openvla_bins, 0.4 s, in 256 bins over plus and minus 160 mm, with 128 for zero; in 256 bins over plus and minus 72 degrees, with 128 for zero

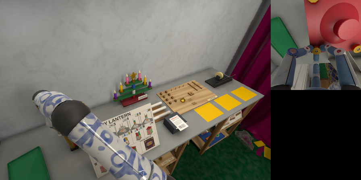R -401 229 742, 1 77 64, 99 7 -9, 19, tips 0 -17 146, 17 11 146, -13 9 146. Base. Camera 856, 0 -76 -65

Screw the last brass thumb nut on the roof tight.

128 128 128 128 136 135 45 128 117 132 141 135 134 117 137 134 128 128 128
